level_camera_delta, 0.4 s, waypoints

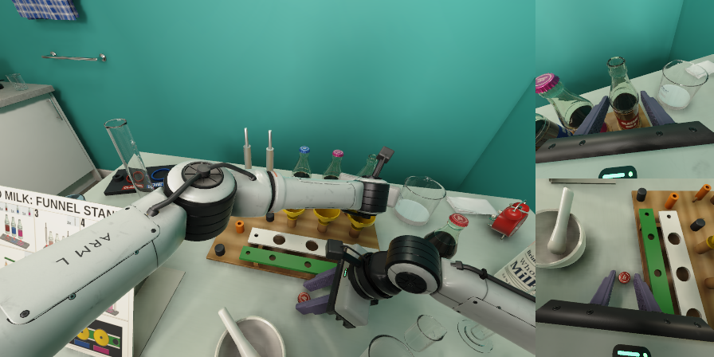R 87 510 227, -45 87 21, 43 0 90, 42. L 281 413 502, 36 53 77, 90 0 -43, 73. Base. Head 12 38. Camera 528, 0 62 79, 100 0 0

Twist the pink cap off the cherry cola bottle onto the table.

R502472498500501500500 L500500500500500500500 B500500500
